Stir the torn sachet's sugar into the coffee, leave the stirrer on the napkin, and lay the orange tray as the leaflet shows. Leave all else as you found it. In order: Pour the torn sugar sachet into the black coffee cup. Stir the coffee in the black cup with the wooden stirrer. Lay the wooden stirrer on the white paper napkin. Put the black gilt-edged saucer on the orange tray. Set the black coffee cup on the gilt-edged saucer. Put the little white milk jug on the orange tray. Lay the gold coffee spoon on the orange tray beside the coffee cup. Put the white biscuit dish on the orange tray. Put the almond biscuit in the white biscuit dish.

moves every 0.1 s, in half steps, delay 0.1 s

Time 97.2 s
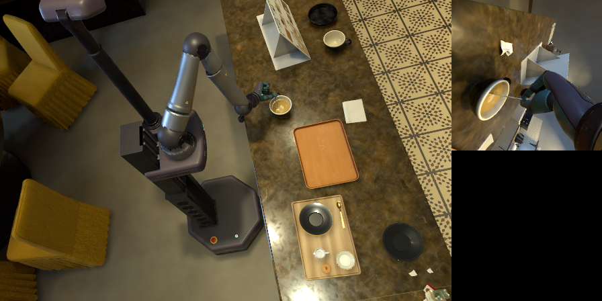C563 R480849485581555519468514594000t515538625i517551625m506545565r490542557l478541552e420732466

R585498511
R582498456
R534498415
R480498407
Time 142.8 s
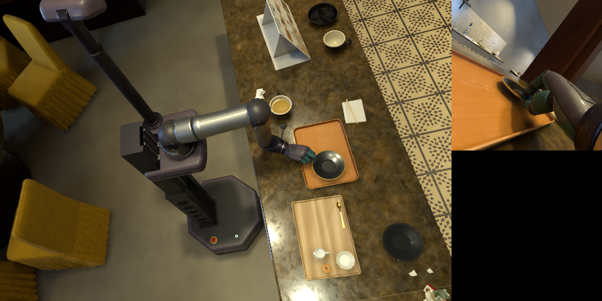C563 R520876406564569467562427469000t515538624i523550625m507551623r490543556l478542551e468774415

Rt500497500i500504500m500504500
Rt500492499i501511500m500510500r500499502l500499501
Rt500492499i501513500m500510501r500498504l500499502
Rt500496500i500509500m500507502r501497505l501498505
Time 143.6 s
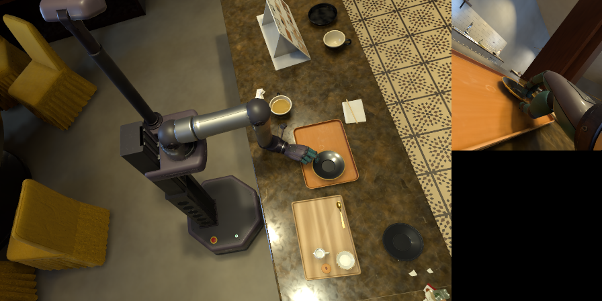C563 R520876406564569467562428469018t515530625i523563625m507563625r490541563l478540556e468774415

R497498499r500500502l500500502
hold
Rr500499501
R493496503
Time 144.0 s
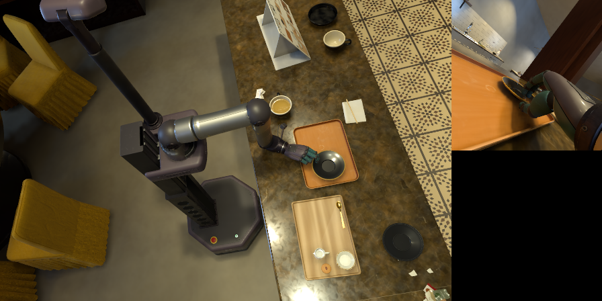C563 R519876406564569467562428469018t515530625i524563625m507563625r490541565l479539559e468774415

R479490508
R471474513
R475446512
R483422506e486428490
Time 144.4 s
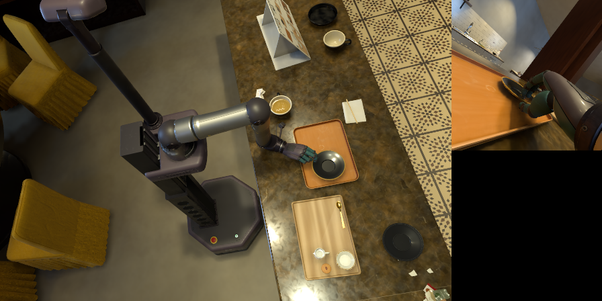C563 R517875407564569467562428469018t515530625i524563625m507563625r490540566l478539559e468773416

R490416502
R493432498
R496460500
hold
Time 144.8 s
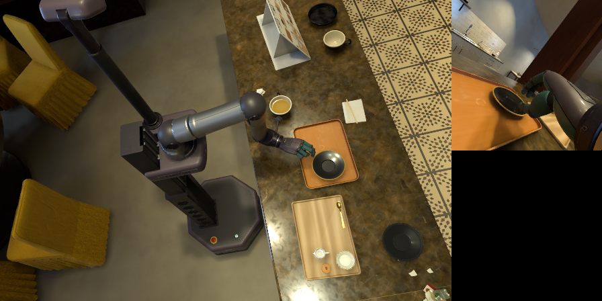C563 R515861409564569467562428469018t515530625i524563625m507563625r490540566l478539559e465759414

hold
R499498498
hold
Rt500499500i500503501m500501500
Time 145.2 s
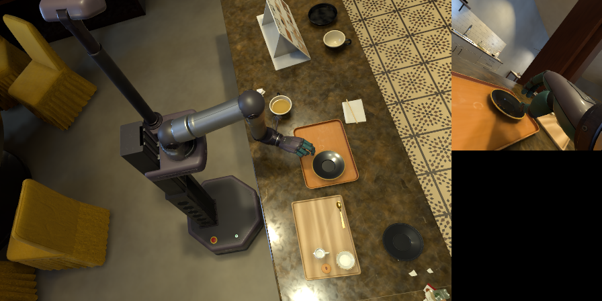C563 R515860409564569467562428469018t515530625i524563625m507563625r490540566l478539559e464758414

Rt500485502i501519501m500511501r500500503l500500501
Rt499463499i500537497m499533499r498507526l501499512
Rt499447489i499551488m498551492r496540547l497517539
Rt500451481i497542484m497549485r498573538l493559541
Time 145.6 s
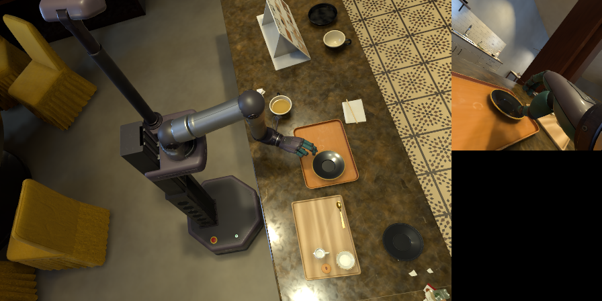C563 R515860409564569467562428469069t514505626i524592625m506586626r488542584l479537568e464758414

Rt500470483r499575513l490581513
Rt501487490i498513491l492564486
Rm500508494r500523491l498530480
Rt501498497m500505496r500511494l501509490
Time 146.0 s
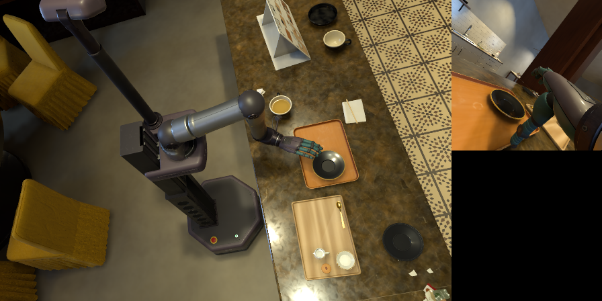C563 R515860409564569467562428469096t514466609i521626610m504625612r488620611l469615594e464758414

R494494502504498499500t500506506i500489509m500490509r500492507l503495504
R486482508507494497500t500512510m500488510l503491509
R472470517518486497500i500489508m500489508r500492506
R456464530529476498500t500507505i500497502m500498501r500497502
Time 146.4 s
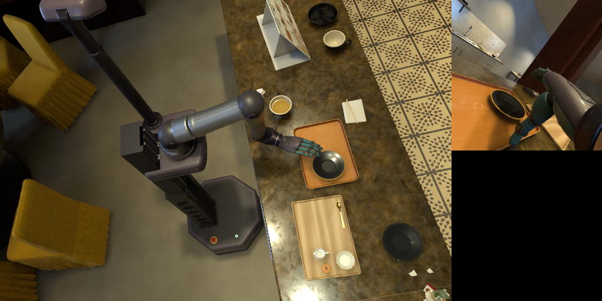C563 R514858410565570470562428468096t515472614i521619616m504619618r488618614l472616593e464756413

R445464542536468499500t500501500i500498501m500498500
R441464552542464503500t500494496i500499501m500499501
R443462564543464512500t500498498m500499501
R449456575544464520500t500502501
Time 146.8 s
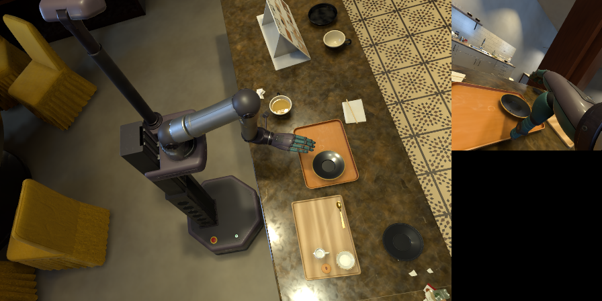C563 R505852418568574498569436466096t515473615i521616618m504617619r488617615l472614595e460746409

R457454589541468529500
R461452607537474535500t500505503i500498501m500499500
R463460623533484541500t500499500i501500500m500499500
R461474634529496543500t500501501m500501500
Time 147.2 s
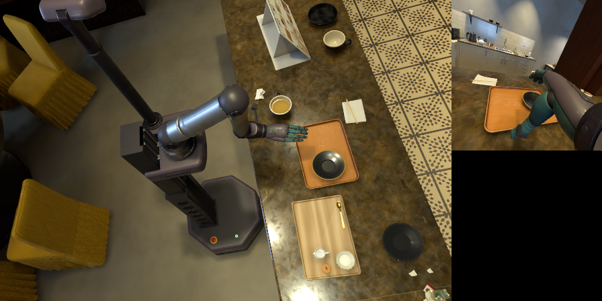C563 R497845436552581527584457466096t515478617i521615619m504616619r488617615l472614595e449730406

R460494637524510542500i500501500m500501500
R458514633521520539500t500501500
R459530622518526536500e505512569
R460540603513526529500e518530564
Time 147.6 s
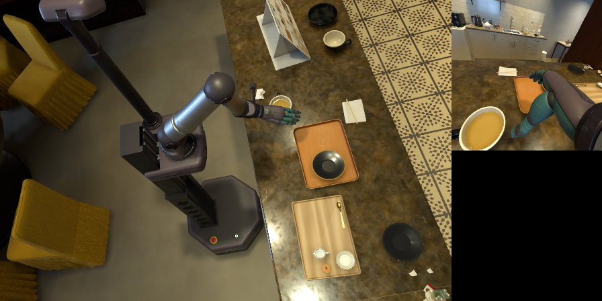C563 R490845459533587537589484457096t515478618i521616618m504617619r488617615l472614595e445726417

R466544579510524522500
R475546552506518515500
R485540529504510509500
R492526512
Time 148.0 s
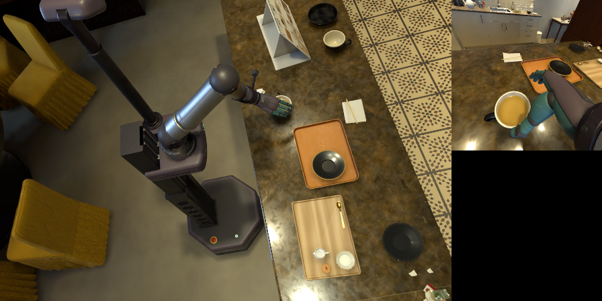C563 R485852472527588538584498445096t515478617i521616619m504617619r488617615l472614595e448731424

hold
hold
hold
R505510507
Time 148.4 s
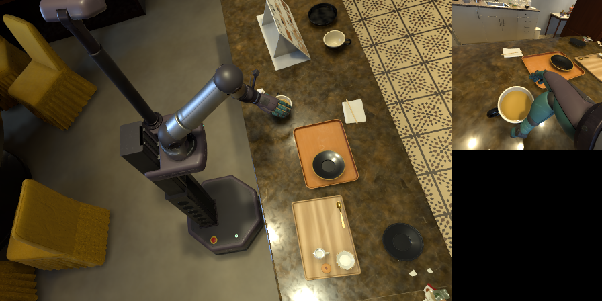C563 R484855474526589538583500444096t515478617i521616619m504617619r488617615l472614595e450734426

R513522517
R514538520
R513548517
R506552511
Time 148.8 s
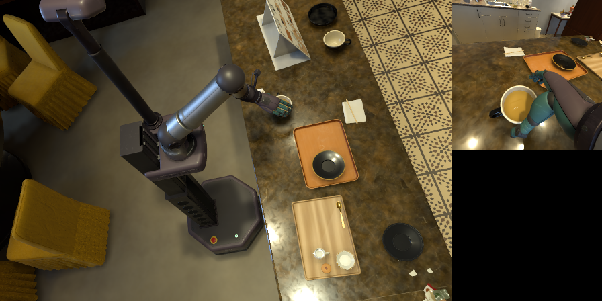C563 R485858477526589538583500444096t515478617i521616619m504617619r488617615l472614595e452738428

R502548506
R500536500
R499524496
R499512496
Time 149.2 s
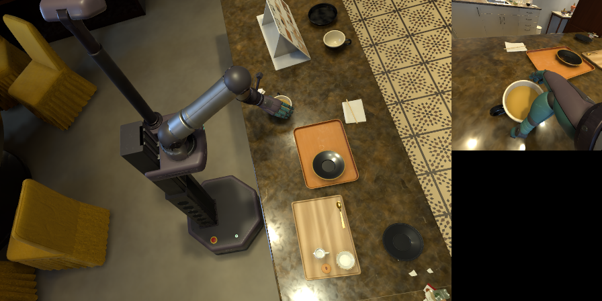C563 R487868478526589538583500444096t515478617i521616619m504617619r488617615l472614595e456746432

hold
hold
hold
Rt500509505i500486507m500488506r500489506l500490508
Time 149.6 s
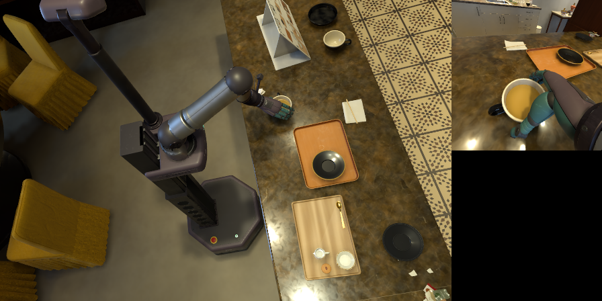C563 R487869478526589538583500444096t515478617i521616619m504617619r488617615l472614595e456747432

Rt500511506
Ri500486505m500488504r500489505l500490507
R496500500t500507502i500499500m500496501r500491501l500496503
Rt500500499l500497502
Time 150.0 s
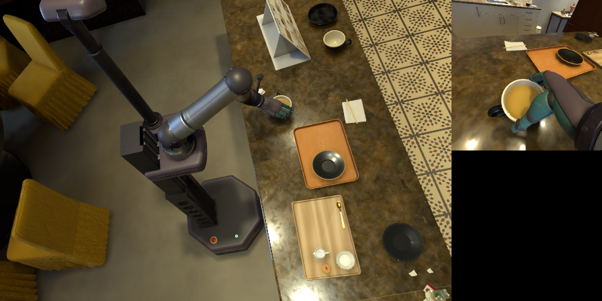C563 R487869478527589538583499444096t515484622i521608623m504605625r488606621l472603603e456747432

Rt500515504i499492503m500496501r500497500
Rt500527505i499482505m500490501
Rt500538504i499476506m500487501
Ri499476506
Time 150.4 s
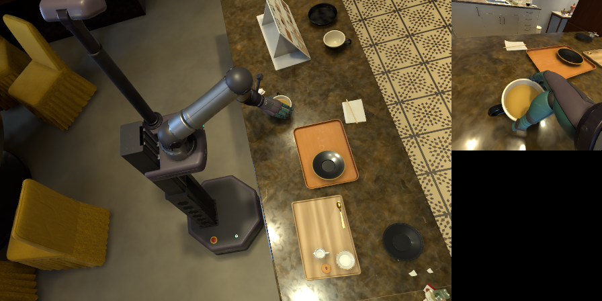C563 R487869478526589538583499444096t515488623i521609623m504605625r488600621l473599605e456747432

Ri499475505m500486501
Rt500534503i499475506r500494501
Rt500532504i499476506m501487501r500495501
Rt500532504i499478505r500496501
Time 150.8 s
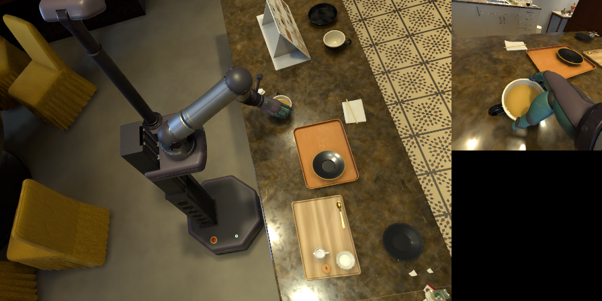C563 R486868478526589538583500444096t515488623i522609623m504605625r488599622l473599605e456747432

Rt500531504m501488501r500498500
Ri499479505
Rm500489501
hold
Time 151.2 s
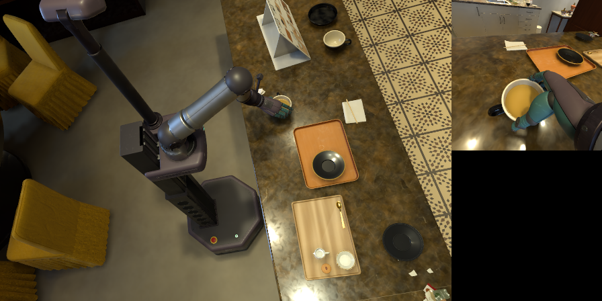C563 R487869478526589538583500444096t515487623i522608623m504605625r488599622l473599605e456747432

Rr500499500
hold
hold
R499492498
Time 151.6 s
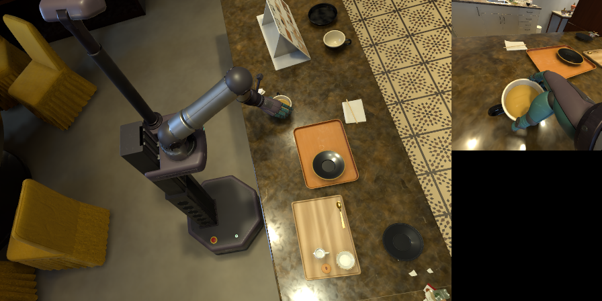C563 R487869478526589538583500444096t515488623i522608623m504605625r487599621l473599605e456747432

R499480496
R500464494500502500500
R504448488
R510438470
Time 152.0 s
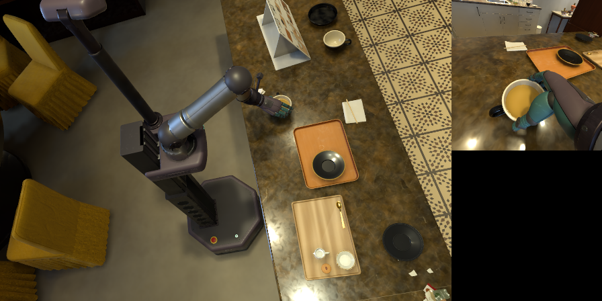C563 R487866478526589538583500444096t514488623i522608623m503605625r487600621l473599605e455745431

R521434454502502499500
R532438432502504499500
R542442418500506500500e475448433
R548448407500508500500i498479505m501488501e474454431
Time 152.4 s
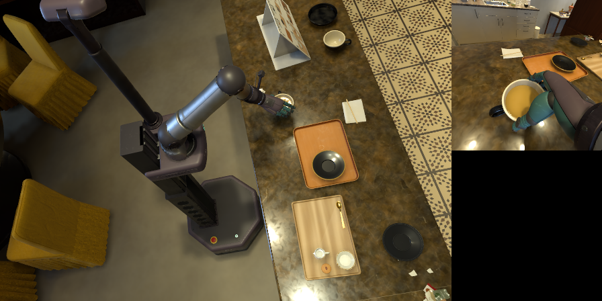C563 R490856472527588538582500442096t514488623i522608623m503605625r487600621l473599605e451735424

R551454402500508500500
R552460399500508500500
R551466397500506500500
R553472397499508498500
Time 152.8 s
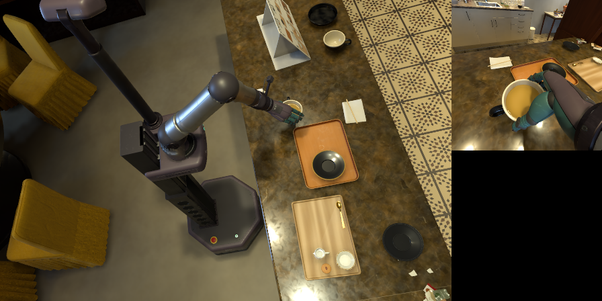C563 R500848454528589537579500438096t514488623i521608623m503605625r487600621l473599605e445726410

R552480395
R555494396
R555506396t502530504
R557514397500498500500
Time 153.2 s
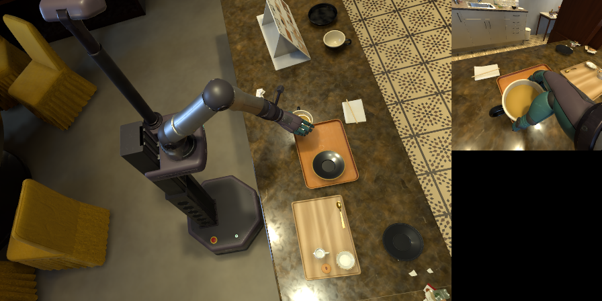C563 R510846437530589536577500436096t514488623i521608623m503605625r487600621l473599605e444725401

R557518397500496500500
R557516397500492500500e510532424
R557516397500490500500e508536420
R554518400502490499500e508540420
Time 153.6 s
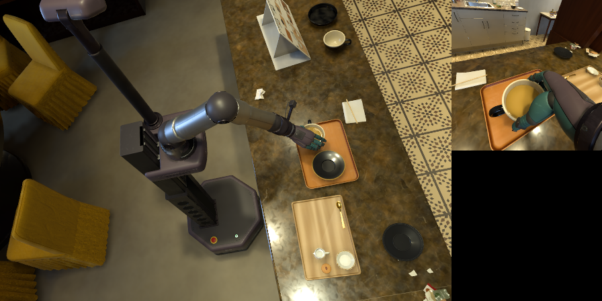C563 R521850420528589536579500439096t514488623i521608623m503605625r487600621l473599605e446730389

R552520406501490497500
R546522418499490498500
R539524432499492498500
R527526453
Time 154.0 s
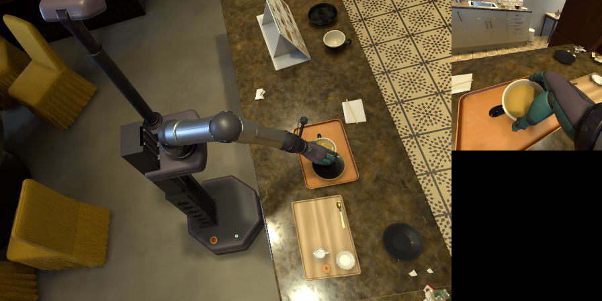C563 R530854404526589538583500444096t514488623i521608623m503605625r487600621l473599605e447737377

R515526471500498500500
R505518485
R500508494
hold
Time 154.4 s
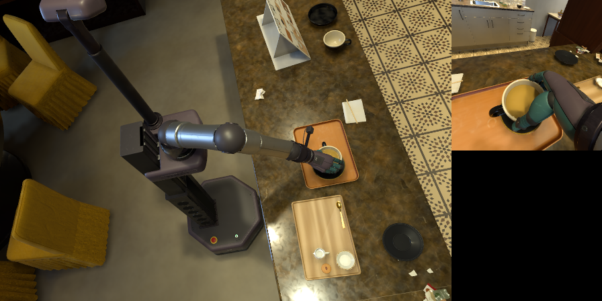C563 R533858399525589539584500446096t514488623i521608623m503605625r487600621l473599605e449741374

Rt503529505i498478505m501489501
hold
hold
Rt502532505r501500501
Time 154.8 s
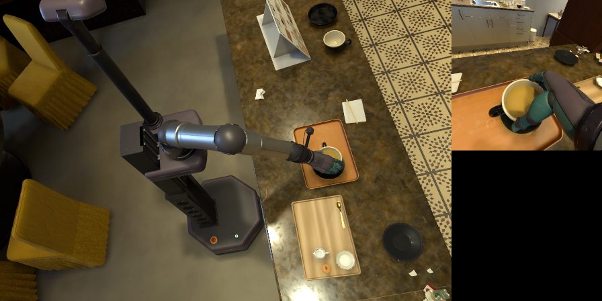C563 R533859399525589539584500445096t515487622i521607623m503604626r487599621l473599605e449742374

Rt501535504i499477505m501489500
R497496503t501536504i499476505r500497501
Rt501535504m501488501
Rt501533504i499477505
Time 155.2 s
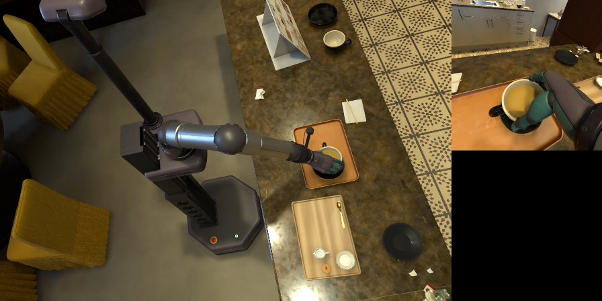C563 R533859399525589539584500445096t515487623i521608623m503604625r488600622l473599605e449742374

Rt501532504
hold
hold
R497506499t501531505i499478505m502489501
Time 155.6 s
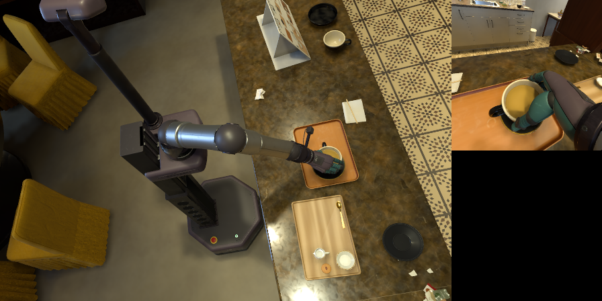C563 R533859399525589539584500445096t515487623i521607623m503604626r487599622l473599605e449742374

R497518499
R497530499
R497532499t501532505
R499526498t501536505i499477505
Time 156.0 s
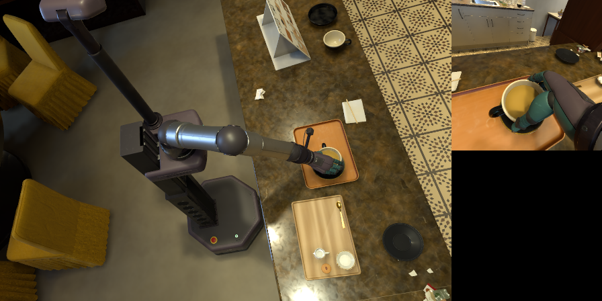C563 R533863399525589539584500445096t515486622i521607624m504604626r487599622l473599605e451746373

R497518499
Rt501536504m501489500
Ri498476505
hold
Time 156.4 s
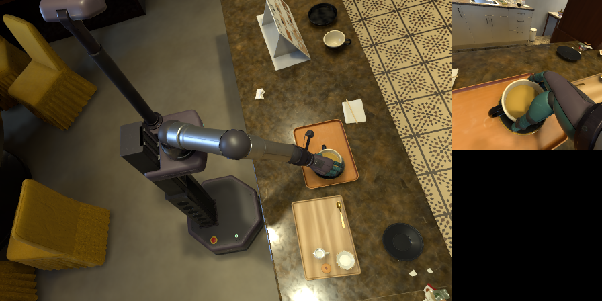C563 R534866399525589539584500445096t514487622i521607624m504604626r487599622l473599605e451748372

Rt501534504
Rt501532504i499477505m501489501
R498502501t501525505i499482505m501491501r500498500
Rt500509502i499493502m500497500r500499500
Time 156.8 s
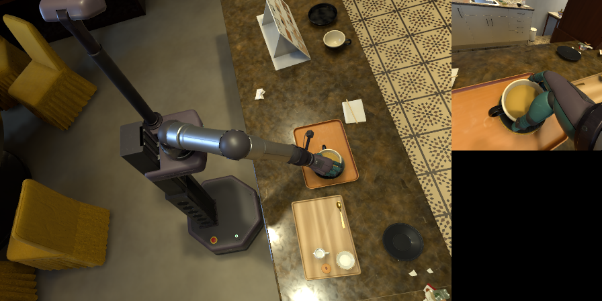C563 R534866399525589539584500445096t514487622i521607624m504604625r487599622l473599605e451748371

R498500501t500499500i500501500m500501500r500501500
Rt500499499i500506497m500504499r500503500l500502499
Rt500498499m500506498r500506500l500504498
Rt501492495i500511492m500511494r500514495l500512492
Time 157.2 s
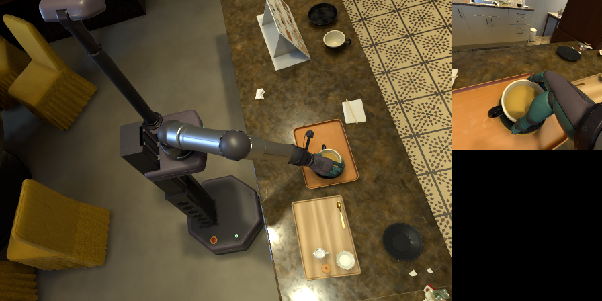C563 R534866399526589539584500445096t514483621i521609623m504605625r487600622l473599605e451748371

Rt501491494i500512491m500508495l500510493
Rt501494496i500508494r500510495
Rt501502500i500497501
Rt500504501i500494504l499504497
